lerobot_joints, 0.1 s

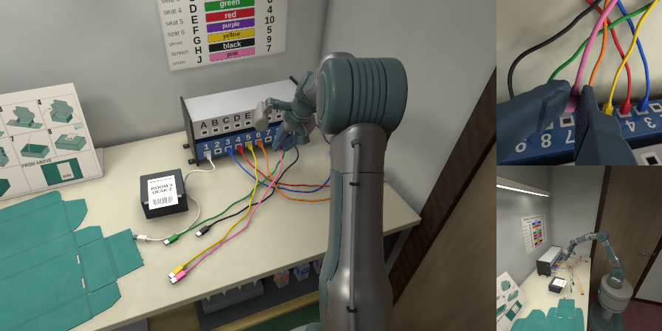R joints 14 31 92 26 45 -22, 669 -82 89, 31 25 -92, 12 95 29, 12. Torso joints 35. Base. Camera -94 175 724, 73 -15 -67, -22 -97 -2
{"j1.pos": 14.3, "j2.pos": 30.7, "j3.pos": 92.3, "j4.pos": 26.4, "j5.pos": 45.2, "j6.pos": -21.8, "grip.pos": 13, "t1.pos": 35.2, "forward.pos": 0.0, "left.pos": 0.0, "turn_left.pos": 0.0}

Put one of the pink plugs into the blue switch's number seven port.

{"j1.pos": 14.7, "j2.pos": 36.8, "j3.pos": 84.8, "j4.pos": 28.2, "j5.pos": 50.1, "j6.pos": -31.5, "grip.pos": 1, "t1.pos": 35.1, "forward.pos": 0.0, "left.pos": 0.0, "turn_left.pos": 0.0}
